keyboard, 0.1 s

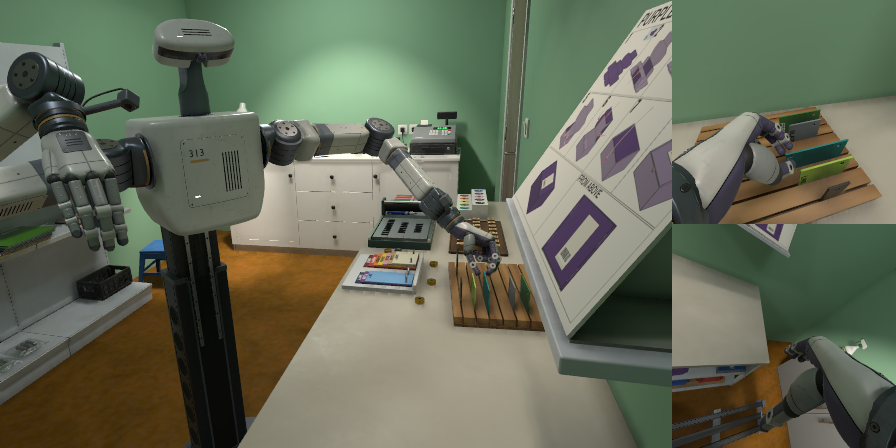R -330 176 596, 0 100 0, 64 0 -77, 96, tips 15 -12 123, 21 106 124, 4 106 125, -13 107 122, -28 104 102. L 359 473 1072, -3 82 -57, -99 6 14, 13, tips 15 -33 124, 24 -61 125, 6 -61 125, -10 -40 66, -21 -39 60. Base. Camera 559, -1 29 96, 100 5 0

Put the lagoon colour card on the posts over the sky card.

L> a1 f7 s4 x9
